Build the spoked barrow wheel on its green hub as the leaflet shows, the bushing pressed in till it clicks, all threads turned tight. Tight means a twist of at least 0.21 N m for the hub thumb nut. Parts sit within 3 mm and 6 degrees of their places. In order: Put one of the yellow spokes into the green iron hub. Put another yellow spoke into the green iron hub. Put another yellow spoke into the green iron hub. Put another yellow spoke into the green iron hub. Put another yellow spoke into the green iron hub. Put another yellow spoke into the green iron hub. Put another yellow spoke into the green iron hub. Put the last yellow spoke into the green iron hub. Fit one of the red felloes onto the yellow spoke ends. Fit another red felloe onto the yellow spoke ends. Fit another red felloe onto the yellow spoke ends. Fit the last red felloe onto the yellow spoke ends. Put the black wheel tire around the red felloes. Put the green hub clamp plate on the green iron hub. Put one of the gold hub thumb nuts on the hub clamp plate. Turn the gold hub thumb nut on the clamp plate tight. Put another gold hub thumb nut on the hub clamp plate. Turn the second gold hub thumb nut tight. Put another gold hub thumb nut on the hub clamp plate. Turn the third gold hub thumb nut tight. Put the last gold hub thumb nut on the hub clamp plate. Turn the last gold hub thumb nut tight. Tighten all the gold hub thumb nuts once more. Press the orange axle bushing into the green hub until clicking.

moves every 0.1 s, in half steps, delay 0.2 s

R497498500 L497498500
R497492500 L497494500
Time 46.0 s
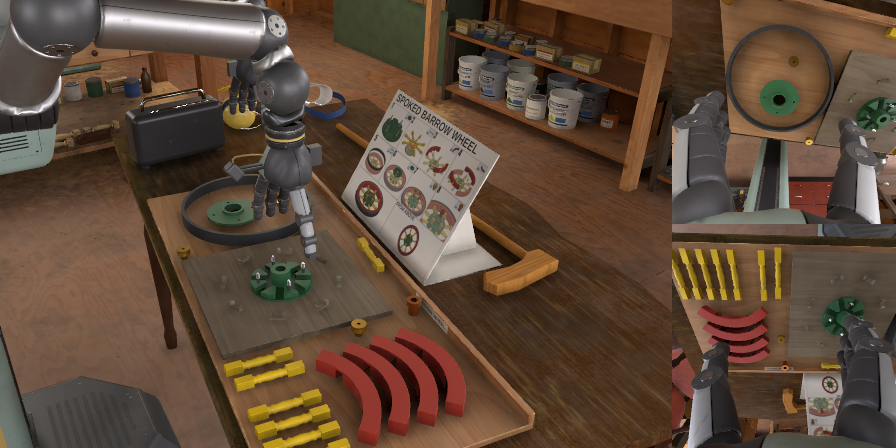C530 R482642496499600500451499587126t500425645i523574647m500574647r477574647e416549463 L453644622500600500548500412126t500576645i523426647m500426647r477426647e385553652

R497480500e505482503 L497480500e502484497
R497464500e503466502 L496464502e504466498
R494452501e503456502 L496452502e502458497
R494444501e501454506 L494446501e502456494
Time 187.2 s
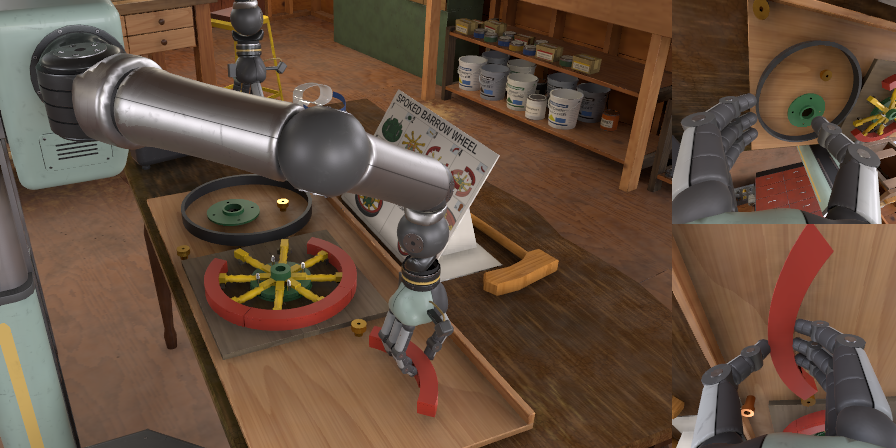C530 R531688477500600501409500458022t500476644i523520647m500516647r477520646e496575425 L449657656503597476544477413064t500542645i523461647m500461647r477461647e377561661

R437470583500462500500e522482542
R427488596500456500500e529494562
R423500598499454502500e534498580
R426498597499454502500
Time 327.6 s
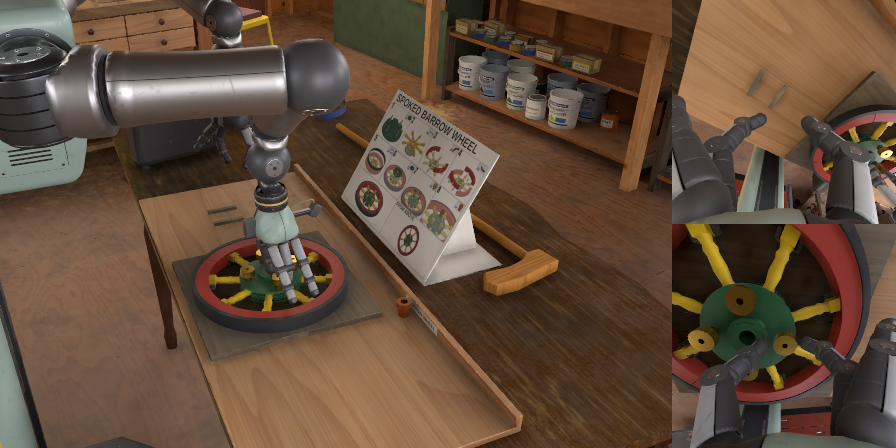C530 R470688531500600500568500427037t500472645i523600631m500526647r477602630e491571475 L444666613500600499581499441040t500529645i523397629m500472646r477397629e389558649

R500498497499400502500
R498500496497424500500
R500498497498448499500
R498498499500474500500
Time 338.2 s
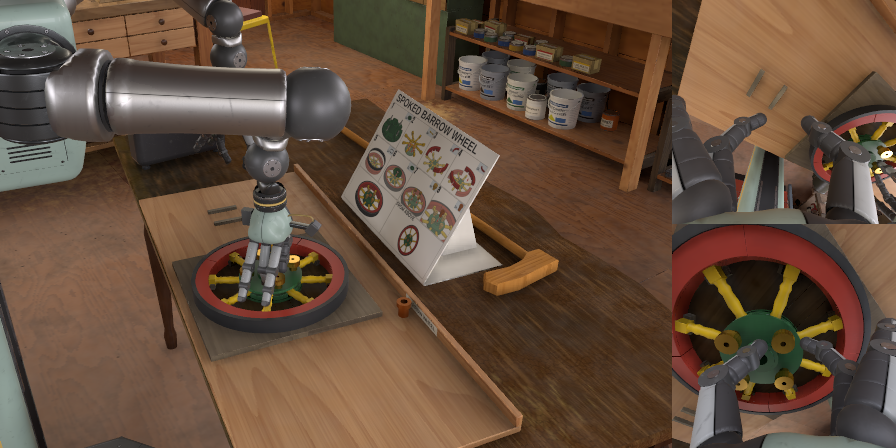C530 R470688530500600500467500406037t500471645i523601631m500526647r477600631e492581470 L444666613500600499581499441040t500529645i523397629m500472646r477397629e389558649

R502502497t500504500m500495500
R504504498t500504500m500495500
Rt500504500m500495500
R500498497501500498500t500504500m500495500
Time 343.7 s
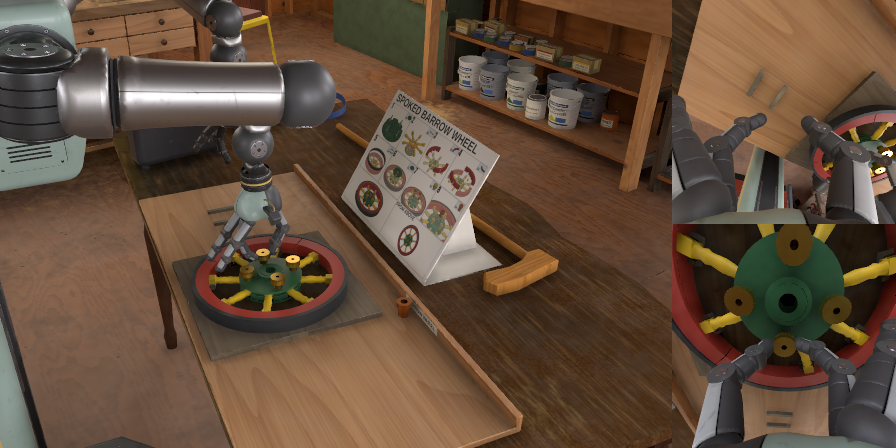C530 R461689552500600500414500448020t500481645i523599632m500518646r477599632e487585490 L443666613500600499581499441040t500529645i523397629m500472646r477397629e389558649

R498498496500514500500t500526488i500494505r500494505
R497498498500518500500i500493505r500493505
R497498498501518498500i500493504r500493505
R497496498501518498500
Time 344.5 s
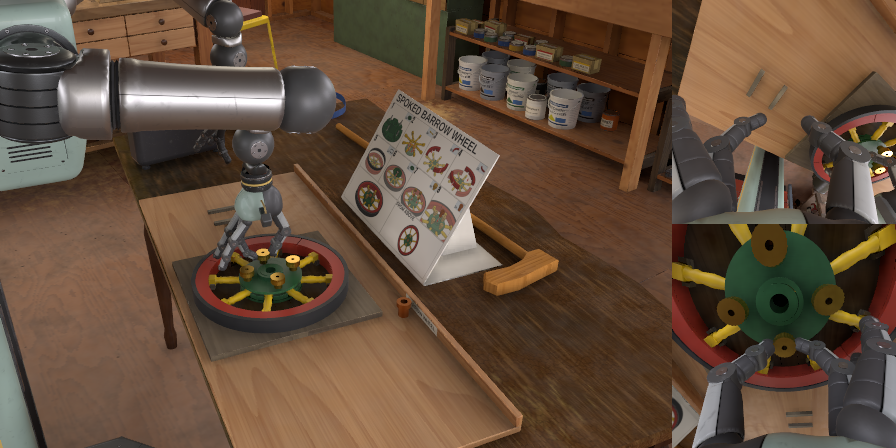C530 R461689552499600500405499470019t500481644i523585642m500518646r477587641e487587490 L444666613500600499581499441040t500529645i523397629m500472646r477397629e389558649

R500498497500520500500e499478512
R500498497500520500500i500498501
R500498497501518498500r500497502
R500498497503518500500
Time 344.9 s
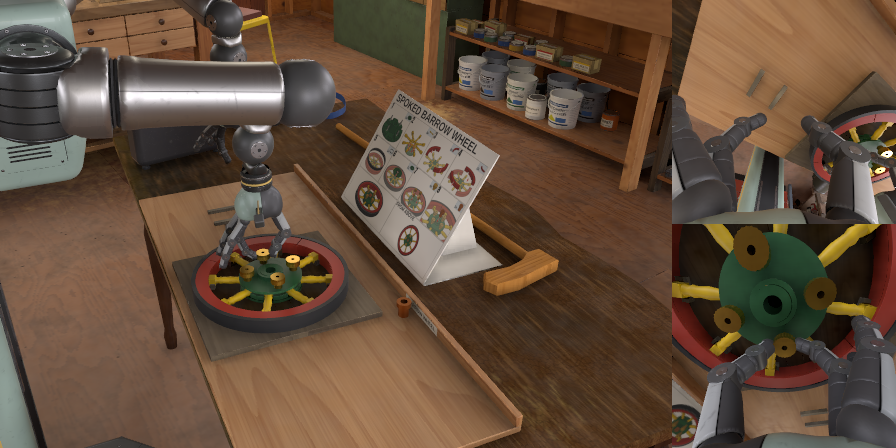C530 R461689552500600500401500485019t500481644i523581644m500518646r477583643e487584491 L443666613500600499581499441040t500529645i523397629m500472646r477397629e389558649

R500498497502520501500
R498498499500520500500
R498498499500518500500i500499500r500501499
R498496499501518498500
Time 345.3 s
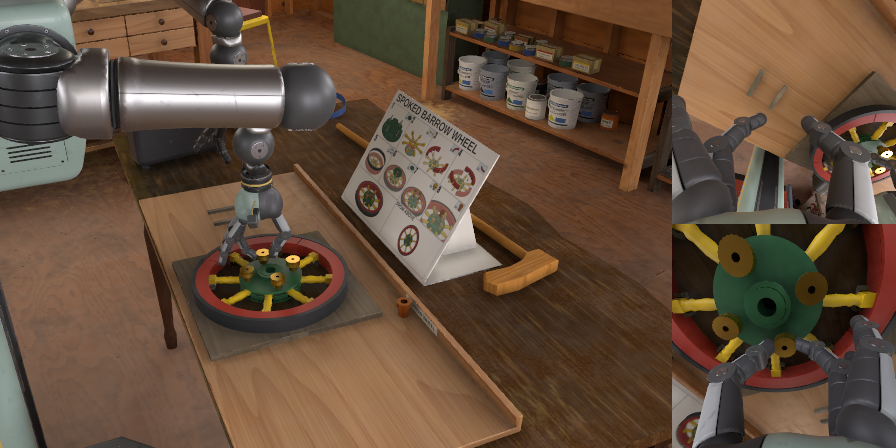C530 R461689551499600500400499499019t500481644i523580645m500518646r477581644e487586490 L444666613500600499581499441040t500529645i523397629m500472646r477397629e389558649

R498496499501520498500
R498498499500520500500i500499500r500499500
R498498499500520500500e500500500
R500498497501518498500t500525488r500497501e500484507
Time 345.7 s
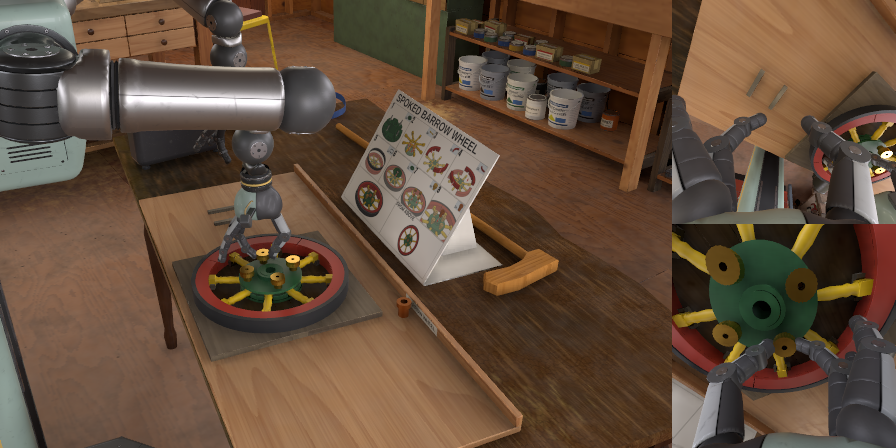C530 R461689552499600500401499514019t500481644i523579645m500518646r477582643e487587490 L444666613500600499581499441040t500529645i523397629m500472646r477397629e389558649

R500498497501518498500r500497501e501480506
R500496497500520500500
R500498497500520500500
R500498497501520498500
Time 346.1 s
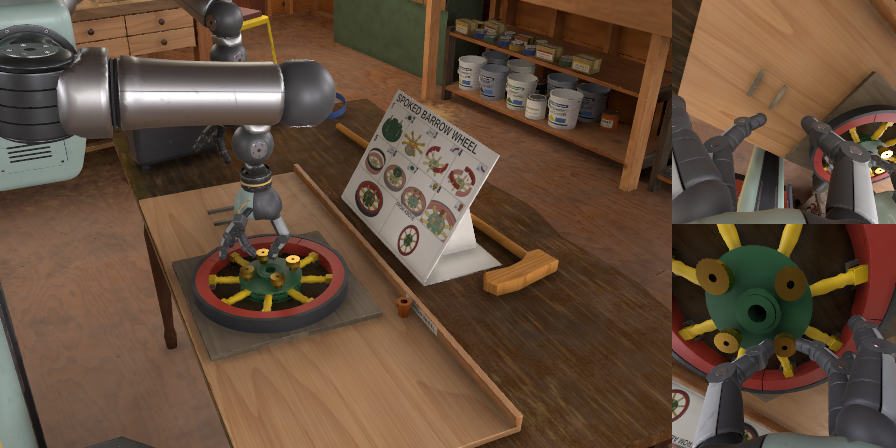C530 R461689552500600500404500528019t500481644i523578645m500518646r477578645e487585491 L443666613500600499581499441040t500529645i523397629m500472646r477397629e389558649

R498496496501518498500
R500498497500518500500
R498498499500520500500
R498496499501520498500
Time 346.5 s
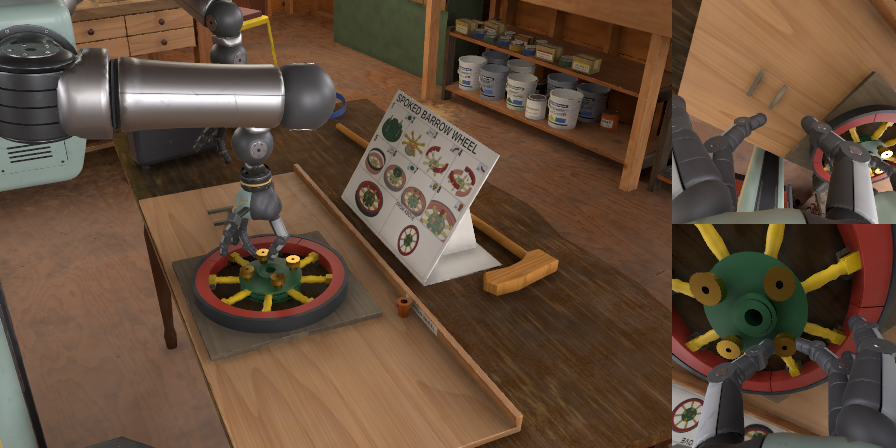C530 R461689552500600500409500541020t500481644i523578645m500518646r477578645e487586490 L444666613500600499581499441040t500529645i523397629m500472646r477397629e389558649

R498498499503520500500e500500500
R500498497502522501500
R498496499500522500500
R498498499500520500500
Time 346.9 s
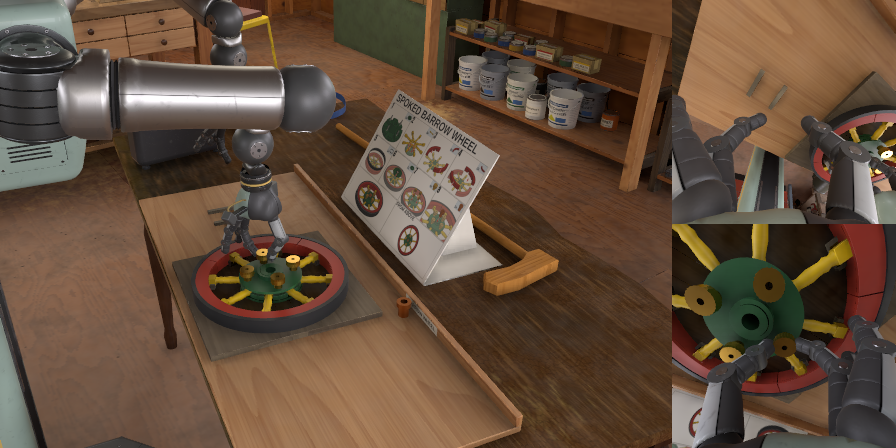C530 R461689552499600500416499554020t500481644i523578645m500518646r477578645e487586490 L444666613500600499581499441040t500529645i523397629m500472646r477397629e389558649

R498498499501516498500
R500498497500498500500
hold
hold
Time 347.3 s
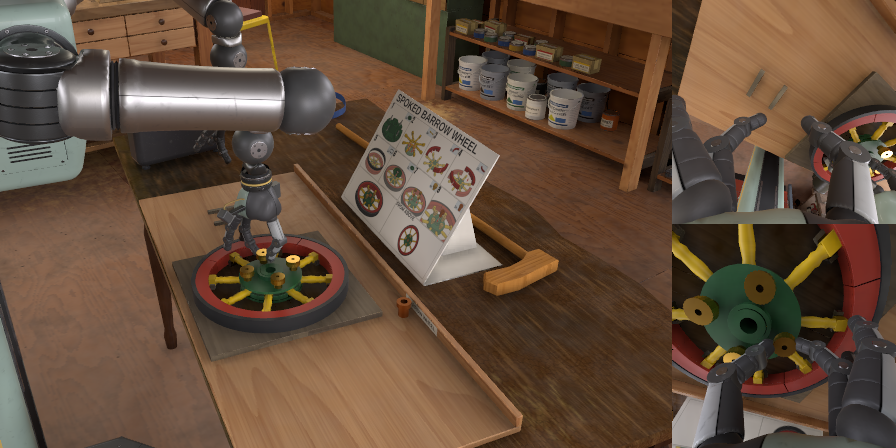C530 R461689552499600500419500559020t500481644i523578645m500518646r477578645e487587490 L444666613500600499581499441040t500529645i523397629m500472646r477397629e389558649

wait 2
Rt500522490m500467483
R500496497t500509497m500485495
R500494497t500499500m500500501e500490503
R500490497m500501500e500484507
R500484497t500499500e501478506
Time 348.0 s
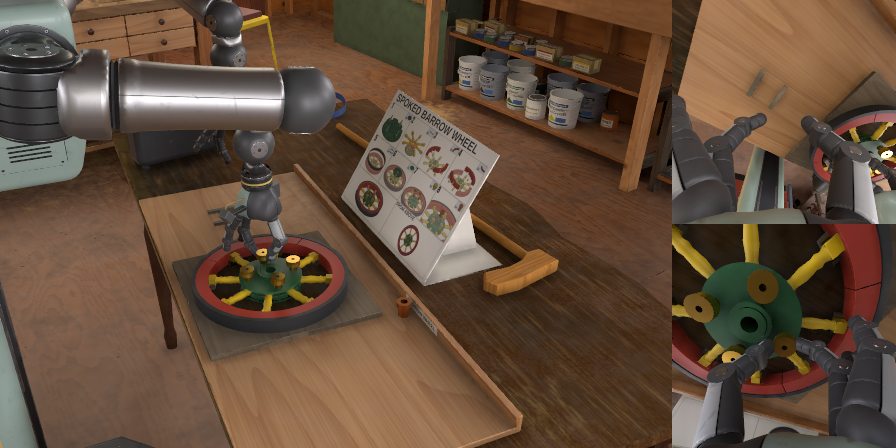C530 R461689552499600500418499558021t500481645i523578645m500519646r477578645e487586490 L443666613500600499581499441040t500529645i523397629m500472646r477397629e389558649

R497480498e501474506
R498476496t500498500m500500499
R498472496500498500500t500494500i500506497m500505500r500506497
R495480487500486500500t500492500i500513493m500507500r500515492
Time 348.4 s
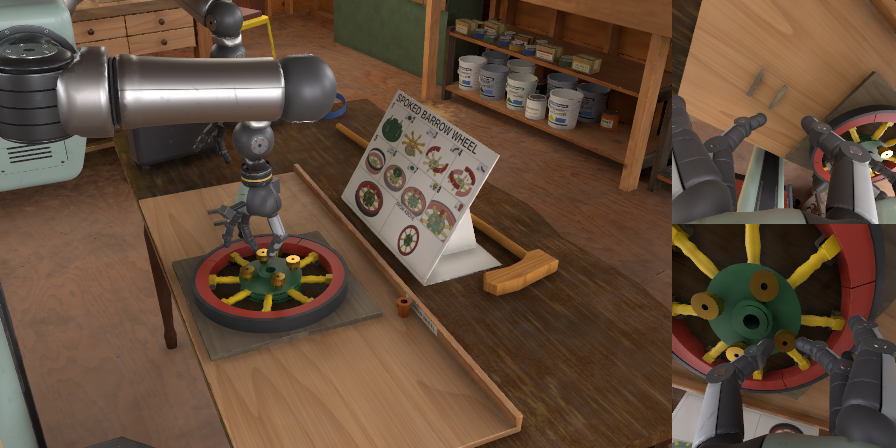C530 R461685552499600500419500558024t500479645i523578645m500520646r477578645e487581491 L443666613500600499581499441040t500529645i523397629m500472646r477397629e389558649

R489492475500470500500i500514492r500517490
R481498457498448499500i500513492r500516490
R477500447498430499500i500511492r500511492
R477510447498428499500i500509494r500508494e507490476
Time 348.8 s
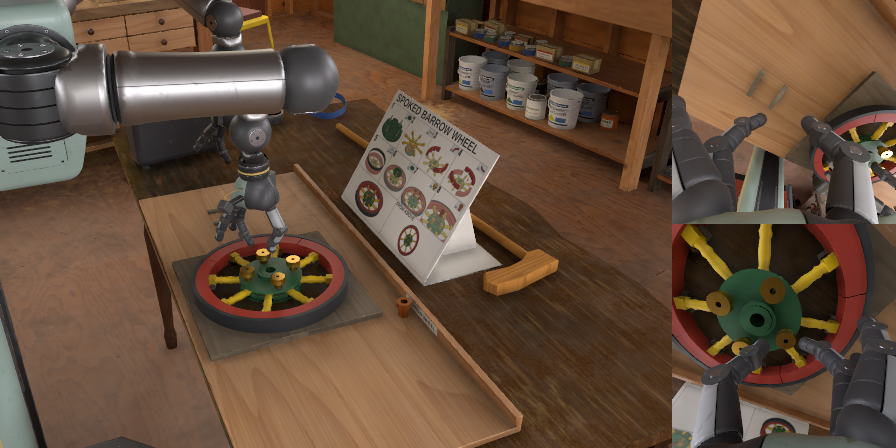C530 R460682548500600500410500544036t500472645i523589639m500526646r477592637e488578488 L444666613500600499581499441040t500529645i523397629m500472646r477397629e389558649

R479520451497436500500i500507495e507494480
R484524467499456502500i500505496r500502498
R491526481500476500500e501522491
R496516492500490500500i500502498r500501499e500524493
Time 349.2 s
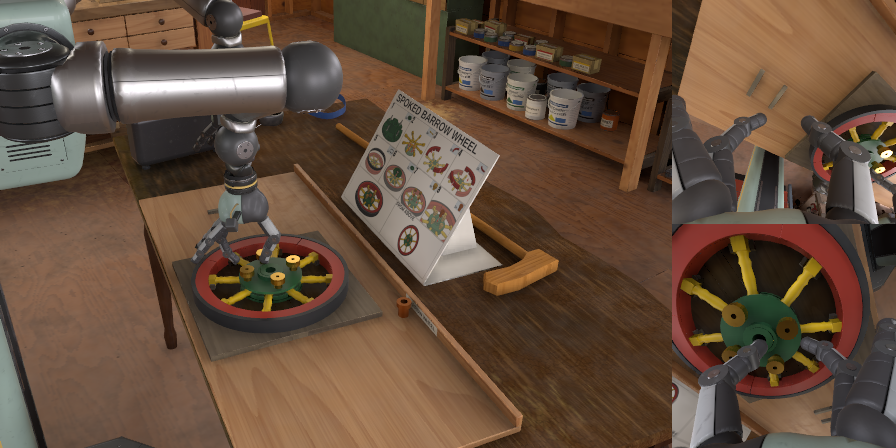C530 R455685537500600500400500495038t500471645i523601631m500527646r477601630e490577484 L443666612500600499581499441040t500529645i523397629m500472646r477397629e389558649

R496506495i500503497
R498500499
hold
hold
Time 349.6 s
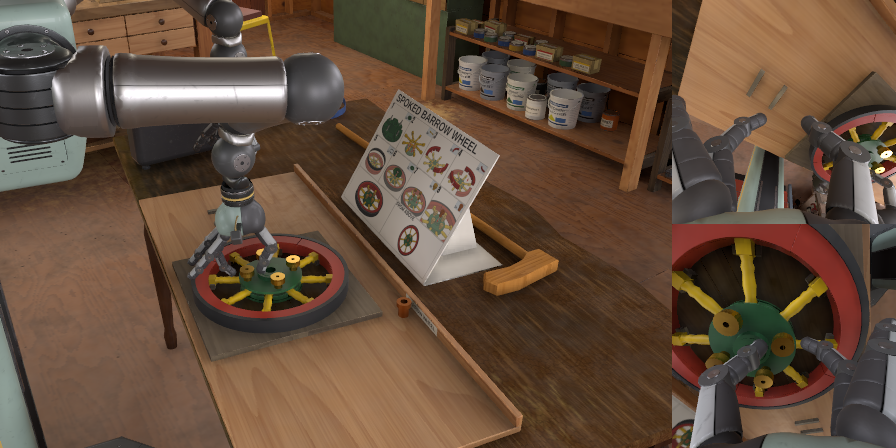C530 R454688536500600500401500488038t500471645i523600632m500527646r477602629e490580483 L444666613500600499581499441040t500529645i523397629m500472646r477397629e389558649

Ri500504496
Rt500502500i500503498m500499500
R502498501t500505500m500495500
R503498502
Rt500505500
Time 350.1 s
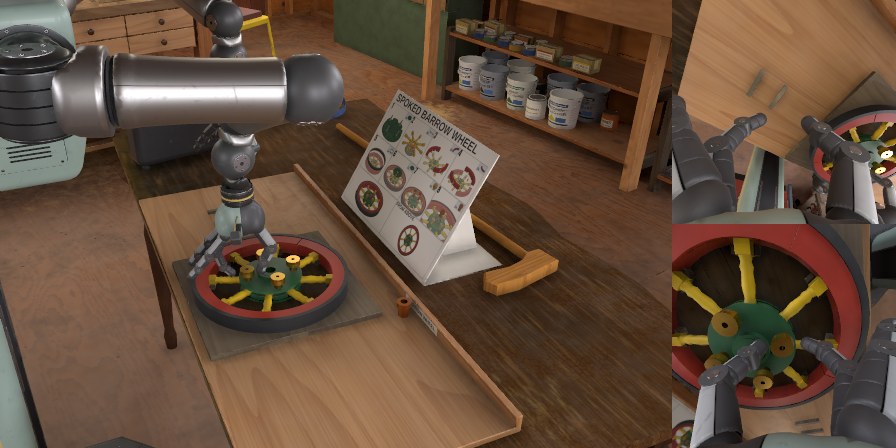C530 R455688536500600500401500489036t500472645i523601630m500526646r477602629e490580483 L443666613500600499581499441040t500529645i523397629m500472646r477397629e389558649

Rt500505500m500495500
Rt500505500
Rt500505500m500496500
Rt500501500m500499500
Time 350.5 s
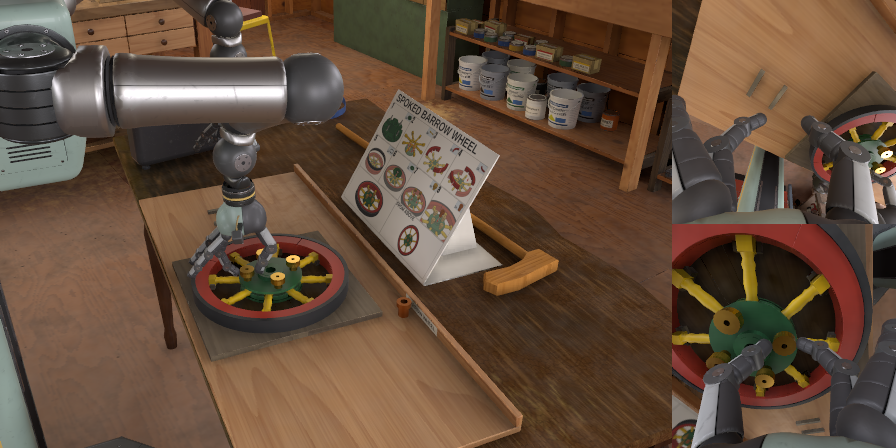C530 R455688537500600500401500489025t500478645i523602629m500521647r477602629e490580483 L443666613500600499581499441040t500529645i523397629m500472646r477397629e389558649

R500500497500502500500t500510496i500497502m500484494r500497502
Rt500519492i500494505m500471486r500494505
Rt500525488i500494505m500462479r500494505
R500498497501504498500i500494505r500494505
R500498497501508498500t500525488i500494505r500494505
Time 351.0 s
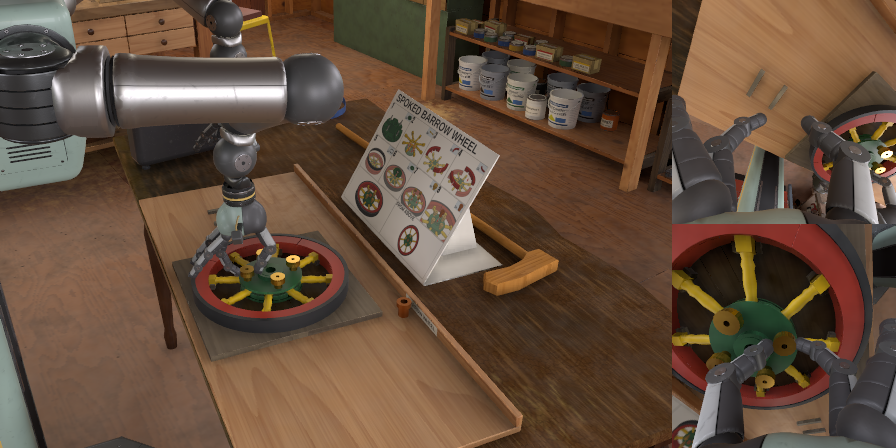C530 R455689537500600500401500490021t500480644i523599632m500519646r477599632e490580483 L443666613500600499581499441040t500529645i523397629m500472646r477397629e389558649

R500498497500514500500i500493505r500493505
R500498497500518500500i500493504r500493504
R500498497500518500500i500493504r500493504
R498498499501518498500t500524489i500493504r500493504
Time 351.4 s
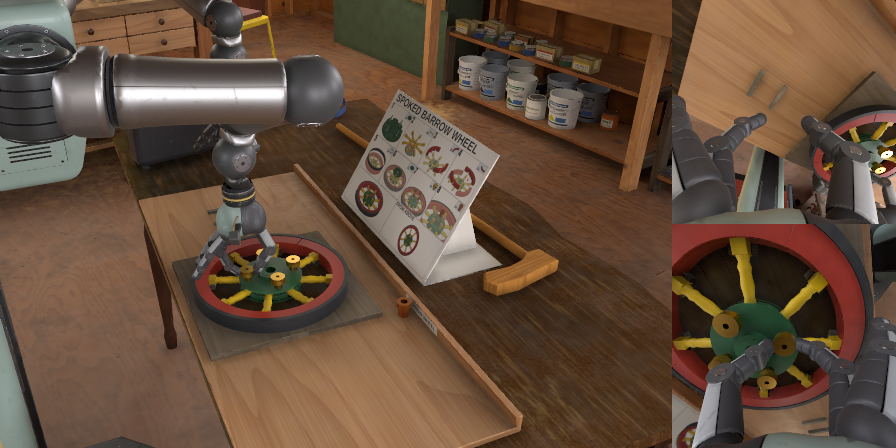C530 R455689537500600500400500498020t500481644i523592638m500518646r477592638e490581483 L443666613500600499581499441040t500529645i523397629m500472646r477397629e389558649

R498496499501520498500i500493504r500493504
R498496499502520501500i500493504r500493504
R498498499502514501500i500494503
R497498498501510498500
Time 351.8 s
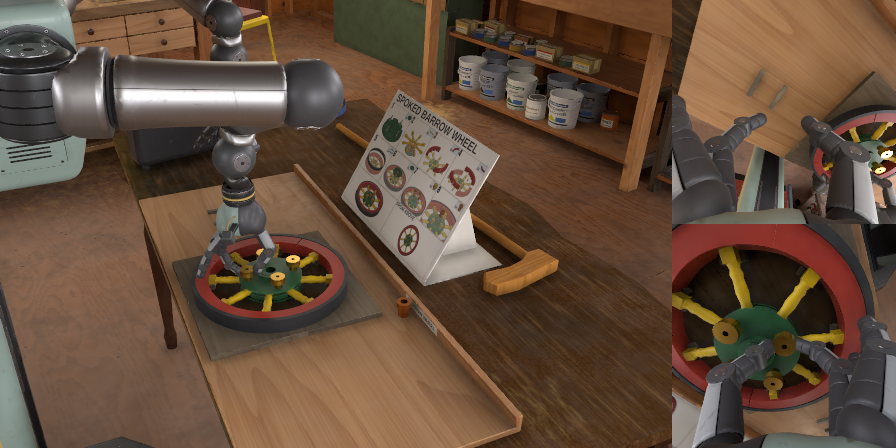C530 R455689537500600500401500512019t500481644i523583642m500518646r477583643e490582482 L443666613500600499581499441040t500529645i523397629m500472646r477397629e389558649

R498498496501508498500
R498498496500508500500
R500498497500508500500
R498498499500508500500
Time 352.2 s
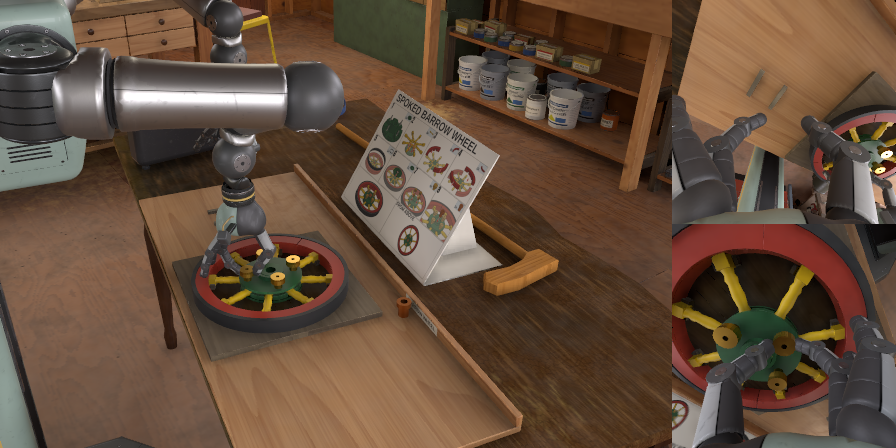C530 R455689537500600500402500518019t500481644i523579645m500518645r477580645e490583482 L444666613500600499581499441040t500529645i523397629m500472646r477397629e389558649

R498498499500508500500
R500498497500498500500
hold
hold
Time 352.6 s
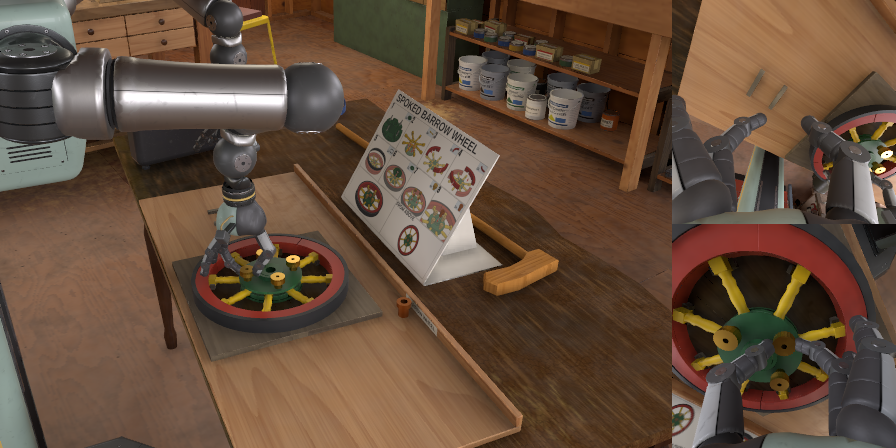C530 R455689537500600500403500522019t500481644i523579645m500518645r477580645e490583482 L444666613500600499581499441040t500529645i523397629m500472646r477397629e389558649

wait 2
Rt500517493i500499500m500474488r500499500
R500496497t500505498m500492497r500499500
R500494497t500499500i500501500m500500501r500501500
R500490497i500501500m500501500r500501500
R498486499t500499500
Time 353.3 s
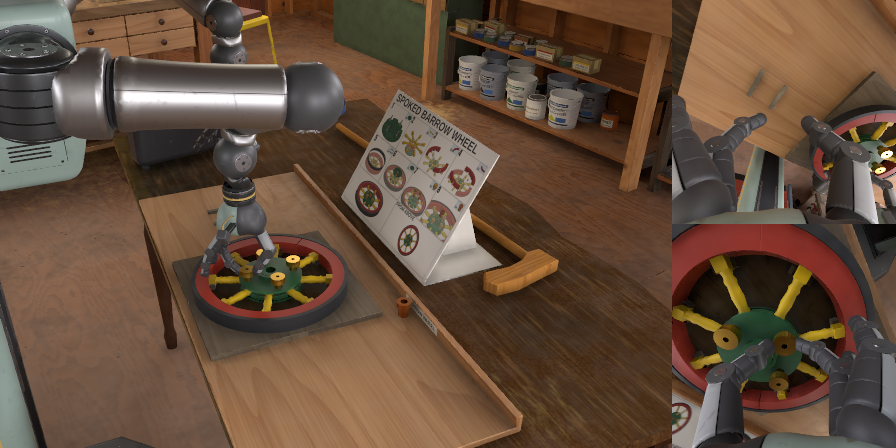C530 R455688537500600500402500520022t500480644i523578645m500520646r477579645e490583482 L443666613500600499581499441040t500529645i523397629m500472646r477397629e389558649

R498482499t500499500m500500499
R498474499t500497500m500502499
R501472498500502500500t500493500i500509495m500506500r500508495
R507480500500510500500i500514492m500506501r500515491
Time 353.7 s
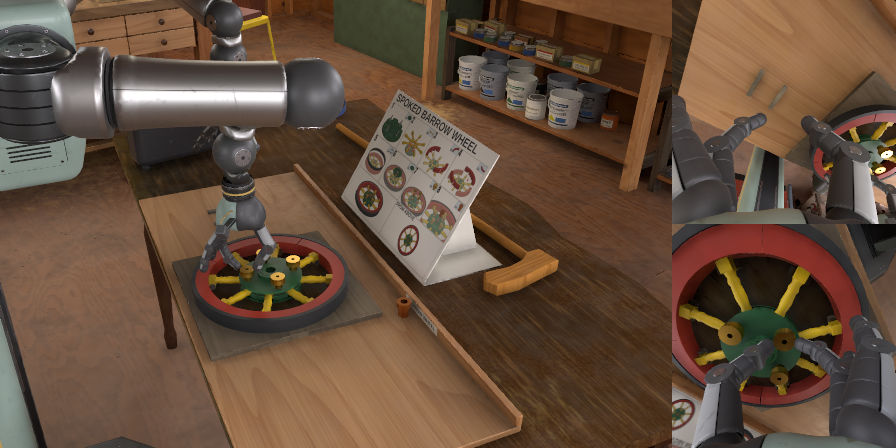C530 R455684537500600500402500520024t500479644i523579645m500520646r477580645e490580481 L443666613500600499581499441040t500529645i523397629m500472646r477397629e389558649

R518492506500522500500t500494501i500514492m500505501r500517489
R535498513503540500500i500513491r500513491
R549498518503556500500i500511492r500508493
R559498520503568500500i500508493r500506495e500482503
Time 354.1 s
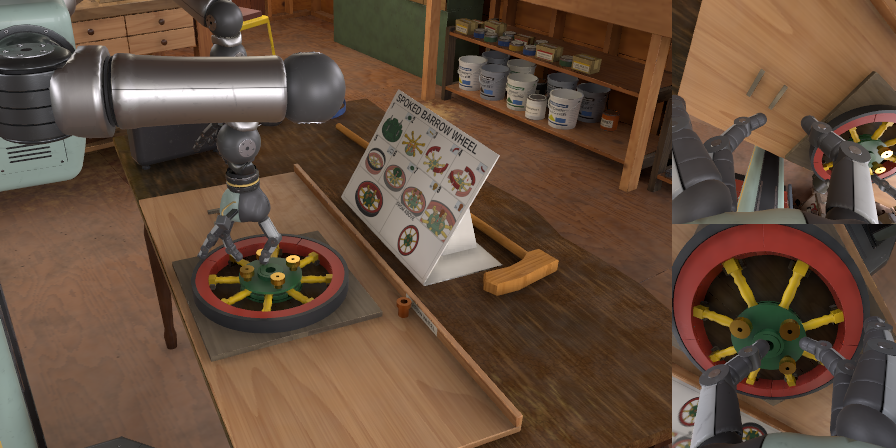C530 R460682538500600500407500537036t500472645i523594636m500526647r477596635e490579480 L443666613500600499581499441040t500529645i523397629m500472646r477397629e389558649

R563500522501570498500i500505495m500501500e499480509
R555506522501560498500e497504510
R540520516502546501500r500501499e498520506
R523526506502528501500e498520506
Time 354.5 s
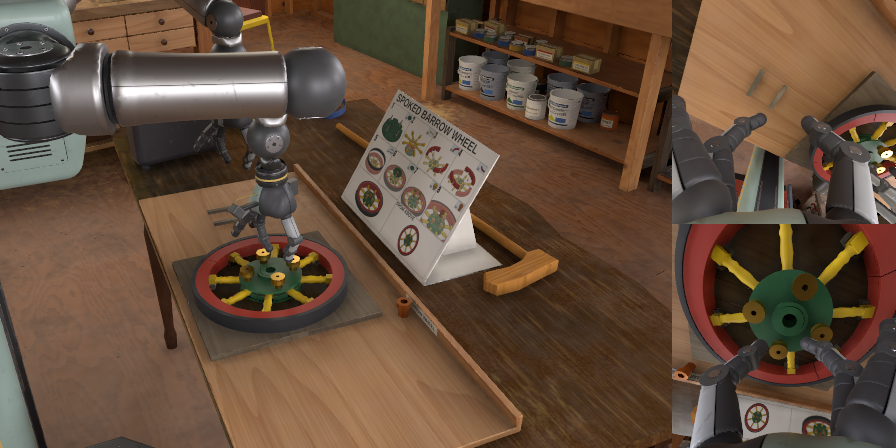C530 R473683544500600500436500577038t500472645i523601630m500527647r477602630e490578481 L444665613500600499581499441040t500529645i523397629m500472646r477397629e389557649

R512522501501514498500i500500501e498518503
R503516500i500500501e498514503
Ri500501500e499506502
hold
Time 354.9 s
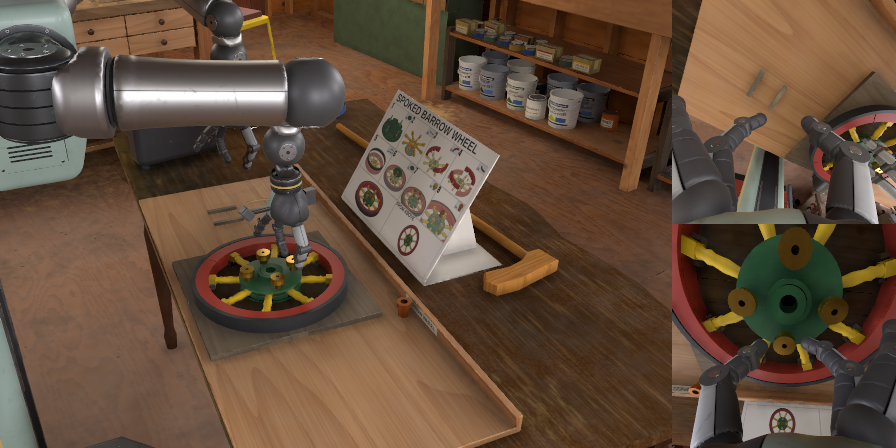C530 R476688545500600500448500585038t500472645i523603629m500527647r477603629e490582482 L444666613500600499581499441040t500529645i523397629m500472646r477397629e389558649

R498500496
hold
hold
R501500498t500502500m500498500
R503502500500502500500t500505500m500495500
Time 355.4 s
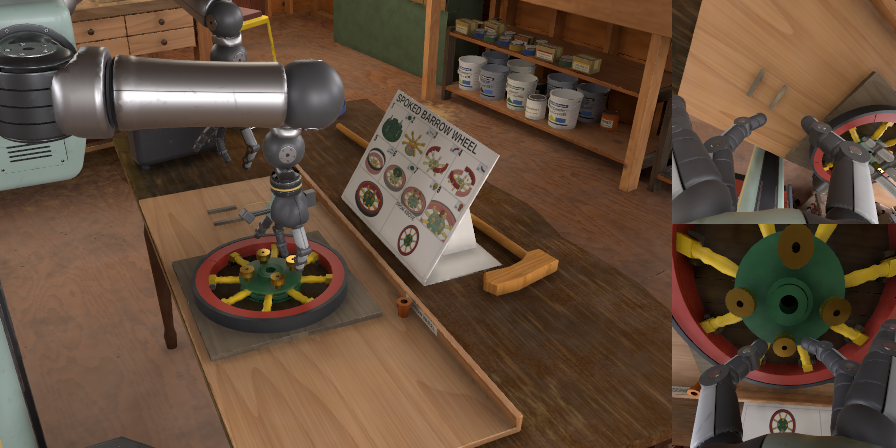C530 R476688545500600500447500585038t500472645i523602630m500527647r477603629e490582482 L443666613500600499581499441040t500529645i523397629m500472646r477397629e389558649

hold
Rt500505500m500495500
Rt500505500m500495500
Rt500505500m500495500
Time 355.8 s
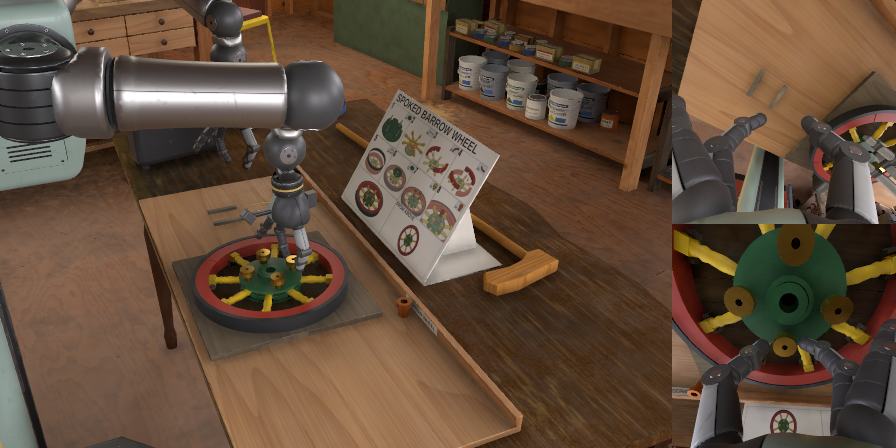C530 R477689545500600500448500585030t500475645i523602630m500523647r477603629e490582482 L444666613500600499581499441040t500529645i523397629m500472646r477397629e389558649

Rt500505500m500495500
Rt500504499m500493498
R498498499500502500500t500514494i500498502m500479491r500496503
Rt500523489i500495505m500466482r500494505
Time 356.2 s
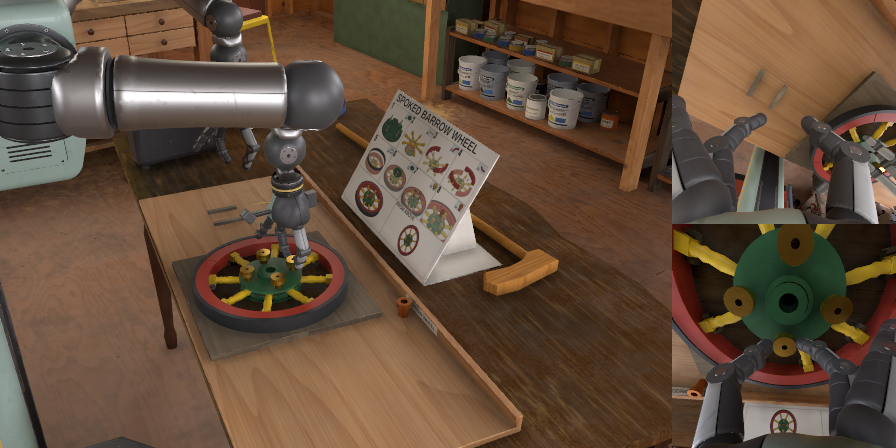C530 R477689545500600500448500585024t500479645i523602630m500521647r477603629e490582482 L443666613500600499581499441040t500529645i523397629m500472646r477397629e389558649

R500498497502506501500t500526487i500492507m500462479r500494505
R498498499502510501500i500493506r500494505
R498498499500514500500i500494505r500494505
R498496499501518498500i500494504r500493505
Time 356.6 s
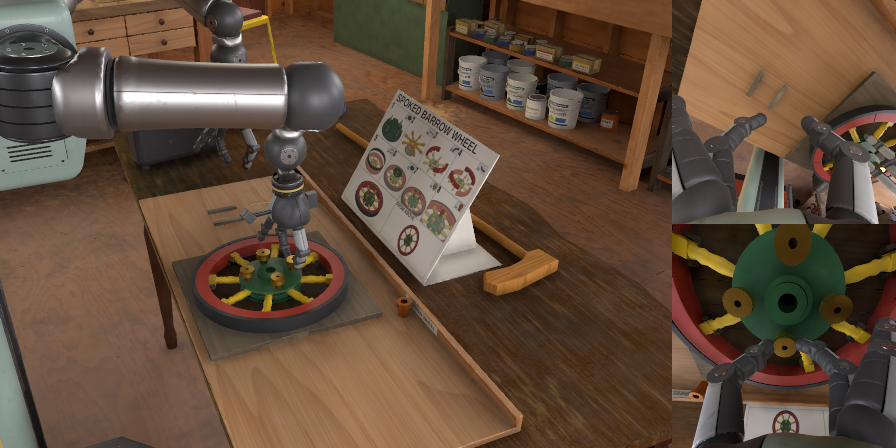C530 R477689545499600500452500588021t500481644i523596635m500519646r477596634e490583481 L444666613500600499581499441040t500529645i523397629m500472646r477397629e389558649

R498496499501520498500r500493504
R500498500500520500500i500497502r500494504
R500498500500516500500i500495503r500493504
R503496500501510498500i500495503r500493504
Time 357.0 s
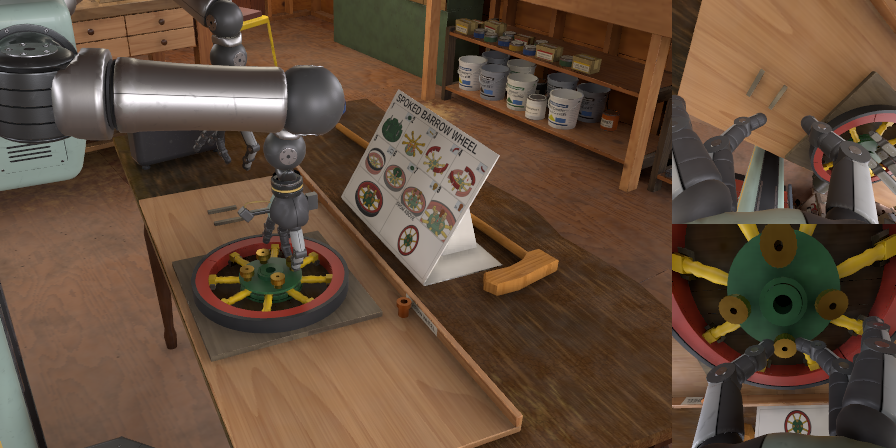C530 R476689545499600500463500593020t500481644i523590639m500519646r477588640e490584481 L443666613500600499581499441040t500529645i523397629m500472646r477397629e389558649

R504496501501508498500
R504498501501508498500i500497502r500496502
R504496501501508498500
R506496499501508498500i500498501r500497501
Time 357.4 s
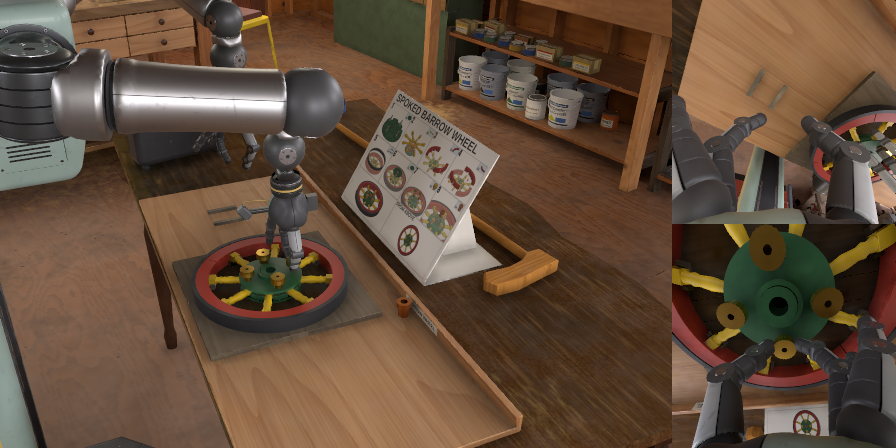C530 R476689545499600500469500595019t500481644i523585642m500518646r477582644e490585481 L443666613500600499581499441040t500529645i523397629m500472646r477397629e389558649

R506498499501512498500
R506496499501518498500
R506496499500520500500i500499500r500498501
R506496499500522500500
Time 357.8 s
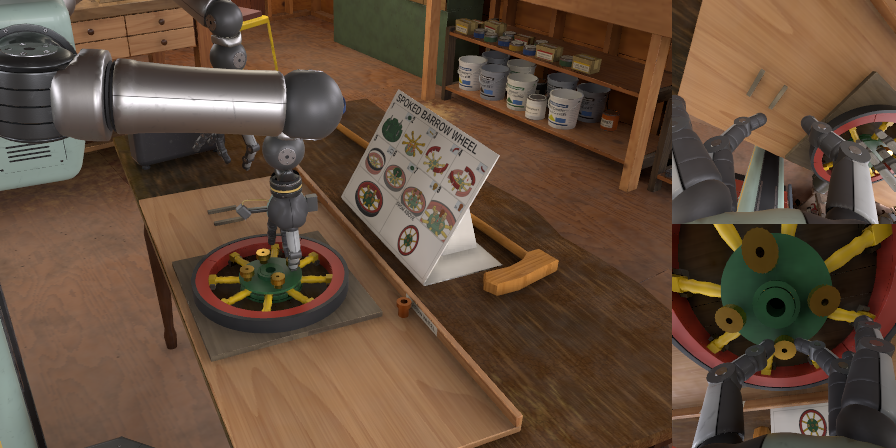C530 R476689545499600500479500598019t500481644i523583643m500518646r477579645e490585480 L443666613500600499581499441040t500529645i523397629m500472646r477397629e389558649

R506496499501522498500t500524489i500498501
R506496499501520498500i500497501
R504496498500516497500
R503498500500510497500
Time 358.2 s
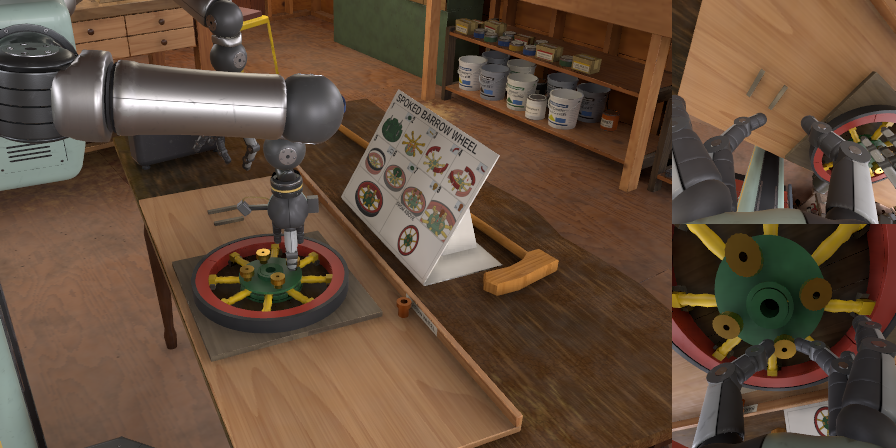C530 R476689545499600500492500600019t500481644i523581644m500518646r477577645e490586480 L443666613500600499581499441040t500529645i523397629m500472646r477397629e389558649

R501498498500508500500i500498501
R501496498500508500500
R501498498501508498500
R501498498501508498500e500494503
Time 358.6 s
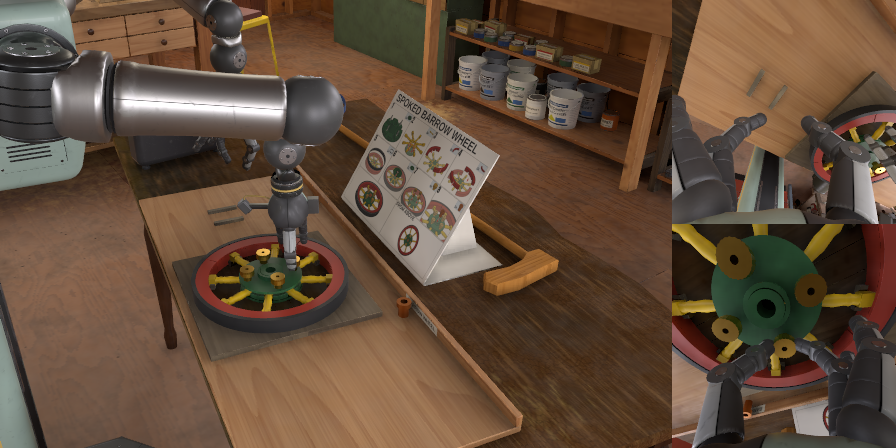C530 R476689545499600500498500600019t500481644i523578645m500518646r477577645e490587480 L443666613500600499581499441040t500529645i523397629m500472646r477397629e389558649

R501496498500512500500
R501498498500516500500
R501498498500516500500
R501496498500512500500
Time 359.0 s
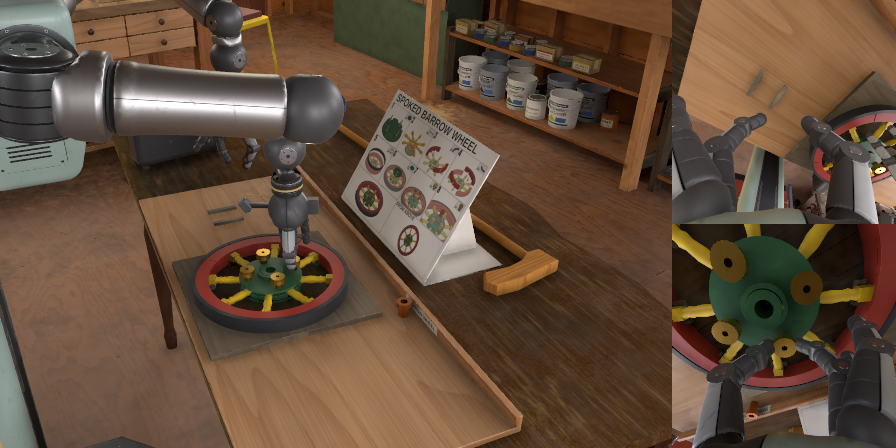C530 R477689545500600500506500600019t500481644i523578645m500518646r477577645e490587480 L443666613500600499581499441040t500529645i523397629m500472646r477397629e389558649

R498498499501508498500
R498498499501508498500
R498498499500508500500
R498498499500508500500
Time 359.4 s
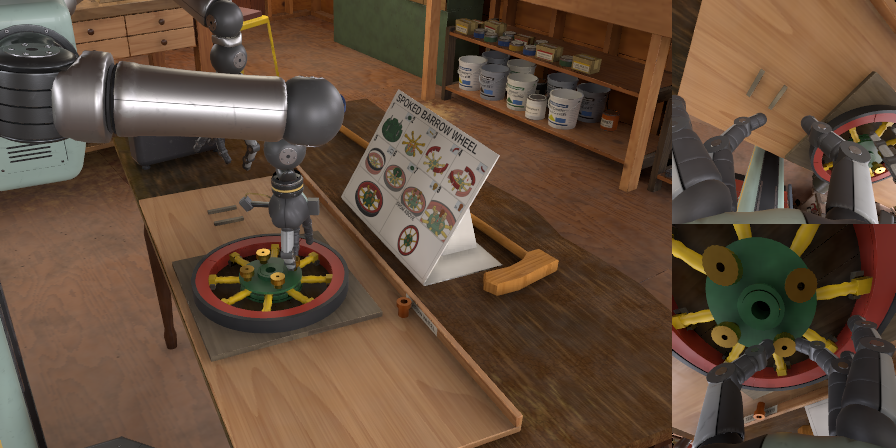C530 R477689545500600501512499599019t500481644i523578645m500518646r477577645e490587480 L444666613500600499581499441040t500529645i523397629m500472646r477397629e389558649

R498498499500508500500
R498498499500510500500
R498498499500500500500
hold
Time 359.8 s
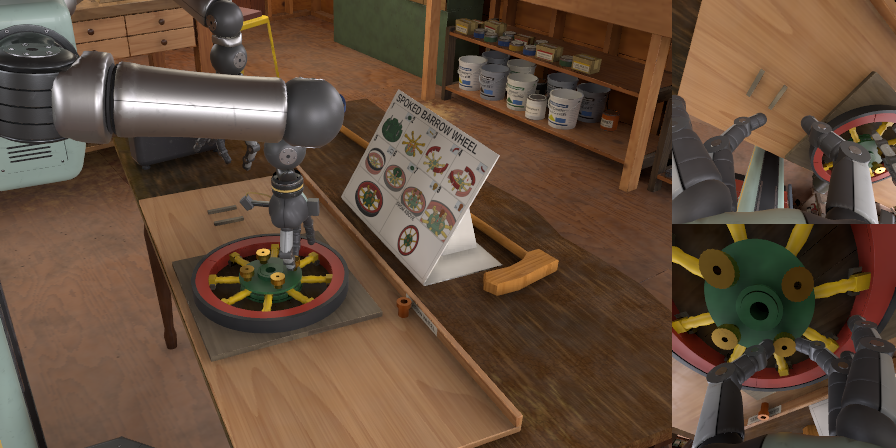C530 R477689545500600500517500599020t500481644i523578645m500518646r477577645e490587480 L444666613500600499581499441040t500529645i523397629m500472646r477397629e389558649

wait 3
Rt500522490m500466483
R498496499t500510496m500484494
R498494499t500499500m500499500
R500490497m500501500e501484506
R500484497e501476508
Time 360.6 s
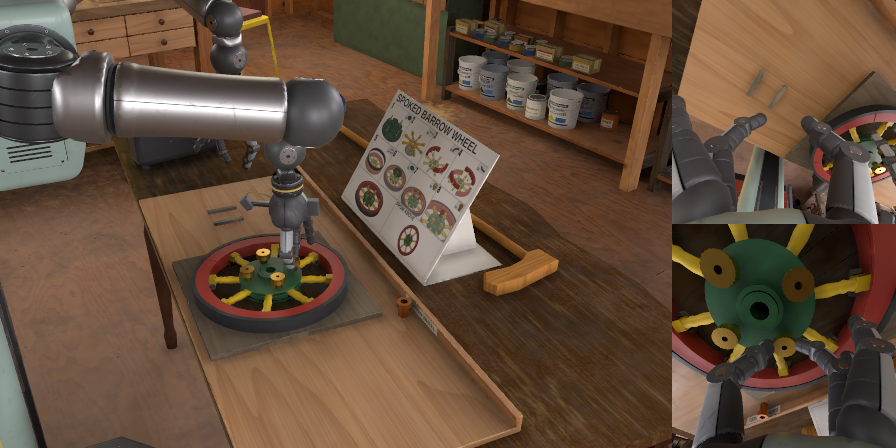C530 R477689545500600500514500599021t500480644i523578645m500518646r477577645e490587480 L444666613500600499581499441040t500529645i523397629m500472646r477397629e389558649

R498480496t500500499m500500499e502476504
R498476496t500499500m500501500e503476500
R498472496500498500500t500494500i500508496m500506500r500508496
R489480502500488500500t500492501i500514492m500507501r500514492
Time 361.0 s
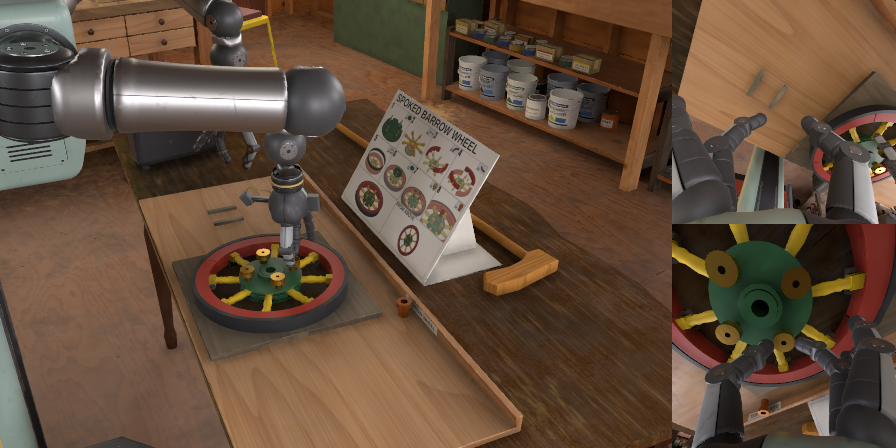C530 R477686545500600500515500599023t500479644i523578645m500520646r477577645e490582480 L443666613500600499581499441040t500529645i523397629m500472646r477397629e389558649

R477492508500474500500i500514492r500517490
R460498515498454499500i500513491r500513491
R446498521498438499500i500512492m500502500r500511492
R443508521497436500500i500510493r500509493
